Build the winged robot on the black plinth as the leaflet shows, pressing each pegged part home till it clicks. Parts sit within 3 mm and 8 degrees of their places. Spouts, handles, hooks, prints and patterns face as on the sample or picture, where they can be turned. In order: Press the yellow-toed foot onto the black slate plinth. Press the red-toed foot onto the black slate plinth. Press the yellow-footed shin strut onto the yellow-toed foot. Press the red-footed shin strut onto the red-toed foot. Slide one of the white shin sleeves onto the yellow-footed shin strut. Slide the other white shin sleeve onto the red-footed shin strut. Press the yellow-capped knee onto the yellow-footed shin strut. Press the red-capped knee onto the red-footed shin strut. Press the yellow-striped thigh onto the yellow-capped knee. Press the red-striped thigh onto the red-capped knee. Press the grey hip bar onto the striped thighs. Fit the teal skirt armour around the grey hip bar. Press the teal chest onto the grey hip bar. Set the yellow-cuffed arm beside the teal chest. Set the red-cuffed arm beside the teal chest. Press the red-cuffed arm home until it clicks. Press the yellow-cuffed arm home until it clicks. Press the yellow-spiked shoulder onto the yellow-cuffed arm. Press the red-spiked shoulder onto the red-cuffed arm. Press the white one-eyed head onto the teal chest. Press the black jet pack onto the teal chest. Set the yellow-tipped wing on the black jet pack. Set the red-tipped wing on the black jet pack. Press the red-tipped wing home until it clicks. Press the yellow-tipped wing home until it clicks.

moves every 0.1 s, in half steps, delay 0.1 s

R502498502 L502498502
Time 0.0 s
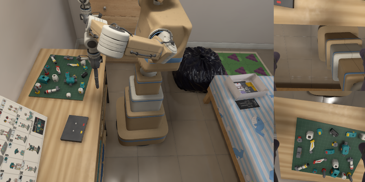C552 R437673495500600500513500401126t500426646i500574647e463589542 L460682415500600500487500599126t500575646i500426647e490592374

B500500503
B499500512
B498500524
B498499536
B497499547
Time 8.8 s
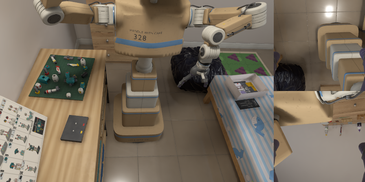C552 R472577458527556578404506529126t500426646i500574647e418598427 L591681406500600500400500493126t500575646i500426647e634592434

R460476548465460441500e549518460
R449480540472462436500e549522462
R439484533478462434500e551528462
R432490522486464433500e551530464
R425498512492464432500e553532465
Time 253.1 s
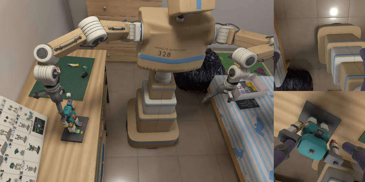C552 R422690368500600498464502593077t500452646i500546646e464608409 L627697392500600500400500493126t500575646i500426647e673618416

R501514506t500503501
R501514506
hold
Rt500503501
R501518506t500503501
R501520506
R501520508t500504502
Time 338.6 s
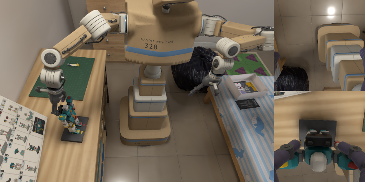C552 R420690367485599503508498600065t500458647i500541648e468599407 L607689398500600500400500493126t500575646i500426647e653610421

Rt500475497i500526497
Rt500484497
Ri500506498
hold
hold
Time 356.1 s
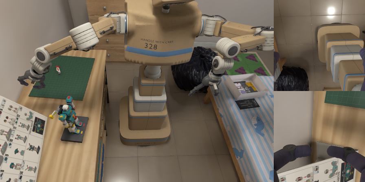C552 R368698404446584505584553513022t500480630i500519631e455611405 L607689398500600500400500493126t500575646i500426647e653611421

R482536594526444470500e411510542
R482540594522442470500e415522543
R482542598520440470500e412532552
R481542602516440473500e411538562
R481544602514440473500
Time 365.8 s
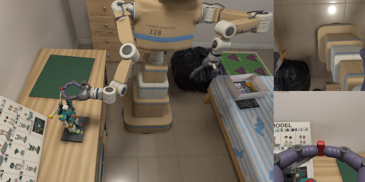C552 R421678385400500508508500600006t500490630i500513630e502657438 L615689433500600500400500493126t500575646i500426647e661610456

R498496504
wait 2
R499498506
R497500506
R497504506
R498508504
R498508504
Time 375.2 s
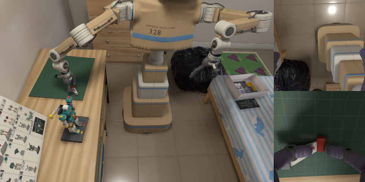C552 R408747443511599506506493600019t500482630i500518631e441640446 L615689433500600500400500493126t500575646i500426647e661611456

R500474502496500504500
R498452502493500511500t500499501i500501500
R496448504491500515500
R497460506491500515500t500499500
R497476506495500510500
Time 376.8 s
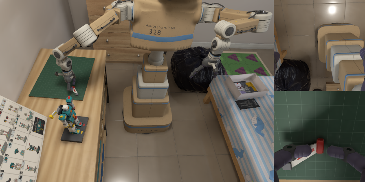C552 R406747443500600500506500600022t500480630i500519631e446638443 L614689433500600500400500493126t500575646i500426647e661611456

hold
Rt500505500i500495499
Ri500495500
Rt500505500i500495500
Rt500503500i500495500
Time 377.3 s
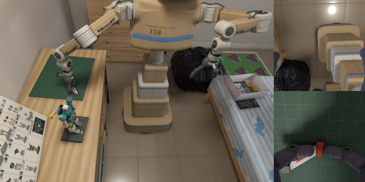C552 R406748443500600500506500600014t500485630i500515631e446639443 L615689433500600500400500493126t500575646i500426647e661611456

Rt500502500i500495500
Rt500503500i500495500
Rt500503500i500495500
Rt500499500i500499499
Rt500501498i500496497
Rt500502498i500495497
R500498502t500503498i500495497
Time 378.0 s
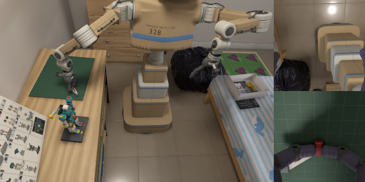C552 R407748443500600500506500600006t500487630i500510630e446639443 L615689433500600500400500493126t500575646i500426647e661611456

Rt500505498i500494497
Ri500493497
Rt500506497i500492496
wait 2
Re515522493
Re529546487
Re531556489
Re528560496
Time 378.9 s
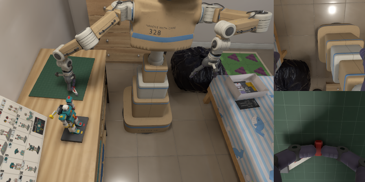C552 R406747444500600500506500600006t500487630i500510631e448643442 L615689433500600500400500493126t500575646i500426647e661611456

Re526562502
R502494500e523558506
R499472494500500504500e522524496
R495448484501500508500
R485428465500500522500
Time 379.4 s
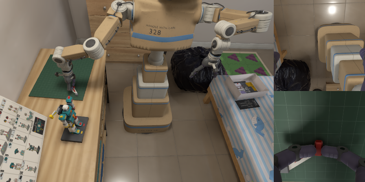C552 R406746443499600501506500600006t500487630i500510631e455656441 L614689433500600500400500493126t500575646i500426647e661611456

R475424448501500534500
R472424436503500540500
R470428434504500542500
R471436440504500544500
R471440442502500544500
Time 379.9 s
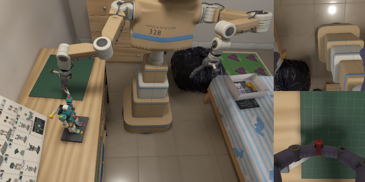C552 R399727429471596502507499600006t500487630i500510631e470649434 L615689432500600500400500493126t500575646i500426647e661611456

R475442446502500544500
R479442448502500544500
R487442447502500544500
R498440448502500544500
R512440449504500544500
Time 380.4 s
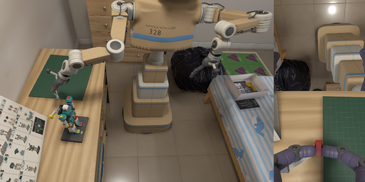C552 R392712414437578505507500600006t500487630i500510631e485651433 L615689433500600500400500493126t500575646i500426647e661611456

R522442454504500542500
R535440459502500544500
R545440462502500544500
R553444465502500544500
R557444465504500544500
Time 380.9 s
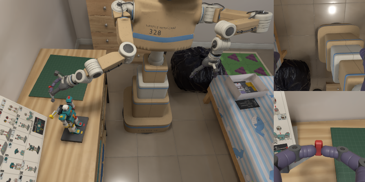C552 R398696401412548506507500600006t500487630i500510631e500656436 L615689433500600500400500493126t500575646i500426647e661611456

R561442465504500544500
R563438465504500542500
R567438460503500540500
R563446463503502536500
R546474472502502524500
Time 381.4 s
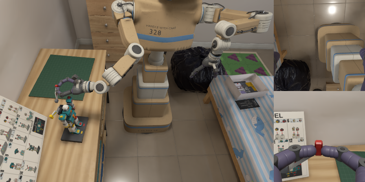C552 R414680391401511507507500600006t500487630i500510631e508659440 L615689433500600500400500493126t500575646i500426647e661611456

R527504484501500510500
R514510495
hold
R498498504500500500500
R498498504
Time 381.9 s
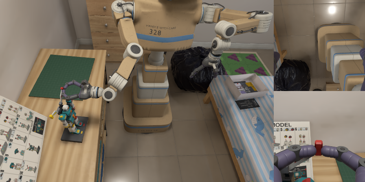C552 R422678386400500507507500600006t500487630i500510631e507659439 L615689433500600500400500493126t500575646i500426647e661611456

hold
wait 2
R497498506
R495500506
hold
hold
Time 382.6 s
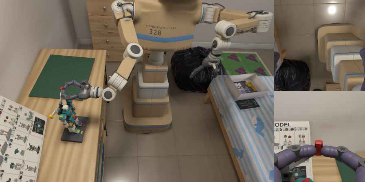C552 R421678386400500507507500600006t500487630i500510631e506659439 L615689433500600500400500493126t500575646i500426647e661611456

hold
R500502504500502500500
R500508504
R498510504
R498510504
R498506504
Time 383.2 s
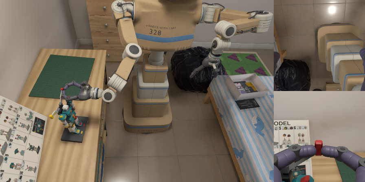C552 R421680386400500508508500600006t500487630i500510631e505659439 L615689433500600500400500493126t500575646i500426647e661611456

hold
hold
hold
hold
R500498504t500504497i500494497
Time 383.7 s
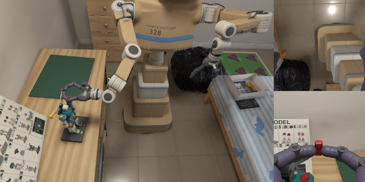C552 R421681386400500508508500600006t500487630i500510631e504660439 L615689433500600500400500493126t500575646i500426647e661611456

Rt500501499i500498499
Rt500499500i500501500
Rt500497500i500503500
Rt500494500i500506500
Ri500507500
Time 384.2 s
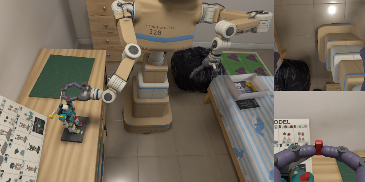C552 R421681386400500508508500600008t500486630i500511631e504660439 L615689433500600500400500493126t500575646i500426647e661611456

Rt500497500
hold
hold
hold
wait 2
R516492503
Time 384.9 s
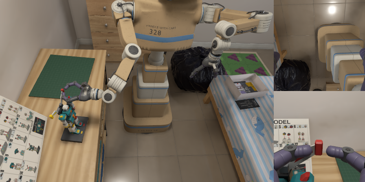C552 R421681386400500508508500600020t500481630i500518631e504660439 L615689433500600500400500493126t500575646i500426647e661611456

R532484501
R528478502
R512478503
R500486504
hold
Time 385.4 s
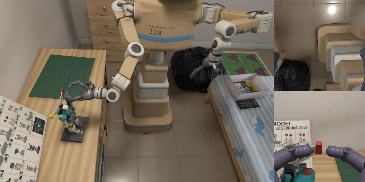C552 R426678385400500508508500600020t500481630i500518631e508658439 L615689433500600500400500493126t500575646i500426647e661611456

hold
R498496504
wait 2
Re481494490
hold
Re471490486
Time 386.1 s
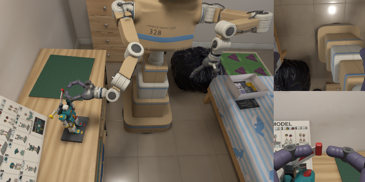C552 R426678385400500508508500600020t500481630i500518631e507657439 L615689433500600500400500493126t500575646i500426647e661611456

Re467488485
R499496506
R499496506500502498500
hold
hold
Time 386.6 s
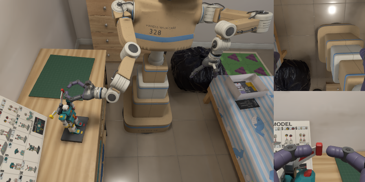C552 R426678385400501508508500600020t500481630i500518631e503656437 L615689433500600500400500493126t500575646i500426647e661610456

hold
hold
B505500500
B514499500
B522499500
B527498501
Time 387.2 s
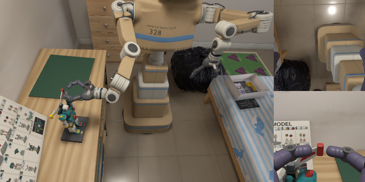C552 R426677384400501509509500600020t500481630i500518631e502655434 L615689431500600500400500493126t500575646i500426647e661610454

B524498501
B517499500
hold
hold
hold
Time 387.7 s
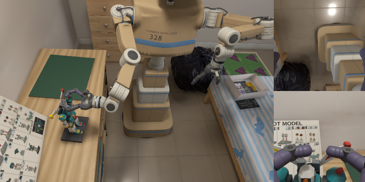C552 R426678372400501509509500600020t500481630i500518631e503655425 L615689420500600500400500493126t500575646i500426647e661610444

hold
hold
hold
hold
hold
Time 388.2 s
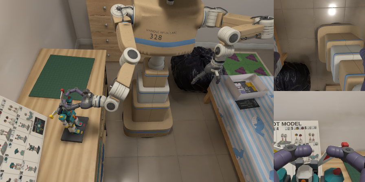C552 R426678373400501509509500600020t500481630i500518631e503655425 L615689420500600500400500493126t500575646i500426647e661610444

hold
hold
R495494510499500484500t500499500i500502500
R493490517495500468500t500487500i500514500
R496488520494500458500t500483507i500525515
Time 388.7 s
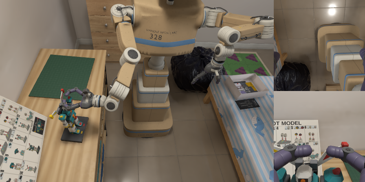C552 R426678373400505509508500600020t500481630i500518631e504655425 L615689420500600500400500493126t500575646i500426647e661610444

R496490520494500458500t500479515
R494490519494502458500t500485514i500517512
R493492515495502460500t500491508i500507504
R491492515494502458500
R491492515495500460500
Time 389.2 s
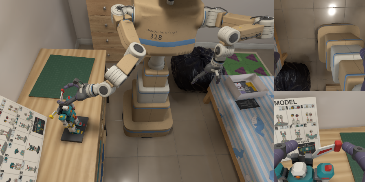C552 R425677377409541508509502600073t500456646i500546646e508646424 L615689420500600500400500493126t500575646i500426647e661610444

R491494517494500458500t500498500
R491494517496502458500
R493496515496502458500
R491498513494502458500e449426492
R491500513495502460500e448424498
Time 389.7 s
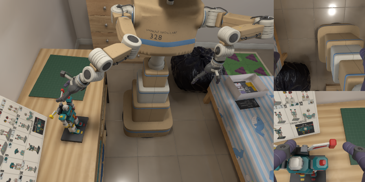C552 R424676379430571506511502599076t500454646i500546647e501632421 L615689420500600500400500493126t500575646i500426647e661610444

R493500513495502460500e436424503
R493502513497500460500e422434507
R493504511497500460500e409440512
R493506511497502460500e401448518
R495508508496502458500e388460526
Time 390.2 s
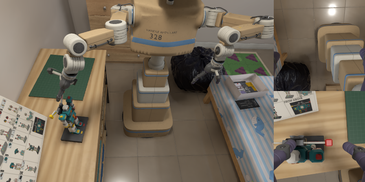C552 R422678382460591504513502599076t500454646i500546647e485613423 L615689420500600500400500493126t500575646i500426647e661610444

R497510508494502458500e382476530
R497512506495502460500e383492536
R498514504495500468500
R500518504498500474500
hold
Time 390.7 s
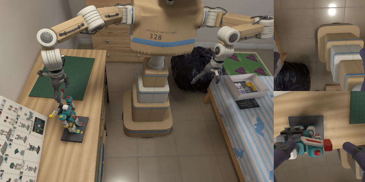C552 R422682382493600501515500599076t500454646i500546647e457607431 L615689420500600500400500493126t500575646i500426647e661611444

hold
R504498506498500500500
R504498506
hold
hold
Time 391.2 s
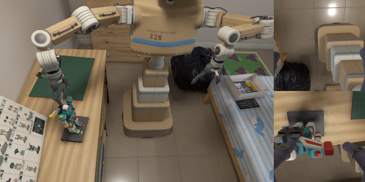C552 R422684382500600500515500599076t500454646i500546647e452610432 L615689420500600500400500493126t500575646i500426647e661611444

hold
R504496504
R508496505
hold
hold
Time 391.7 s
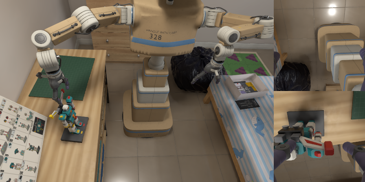C552 R422684382500600500515500599076t500454646i500546647e452610432 L615689420500600500400500493126t500575646i500426647e661610444

R502498504
hold
hold
R502502504500502500500
R502506504
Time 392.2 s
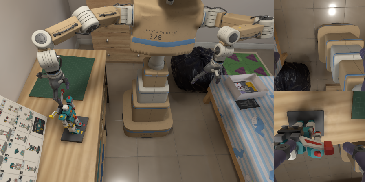C552 R422684382500600500515500599076t500454646i500546647e452610432 L615689420500600500400500493126t500575646i500426647e661610444

R502508504
R502508504
R504508506
R504508506
R504510506
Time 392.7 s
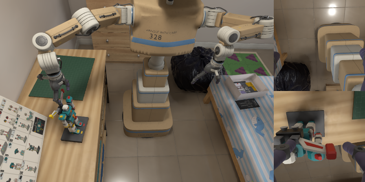C552 R422687382500600500516500599077t500453646i500546647e453611431 L615689420500600500400500493126t500575646i500426647e661610444

R503512506
R503514506
R503516508
hold
hold
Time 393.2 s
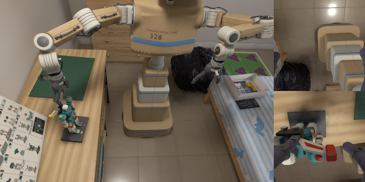C552 R422688382499600498516502599076t500453646i500546647e454611431 L615689421500600500400500493126t500575646i500426647e661611444

R505504508
R503494508
R503486508
R503480508t500500501
R505482508
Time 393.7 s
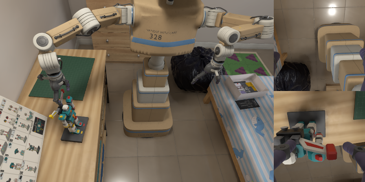C552 R422687382500600499516501599076t500454646i500546647e453611431 L615689420500600500400500493126t500575646i500426647e661611444

hold
hold
Rt500500499
R503494506
R503474506
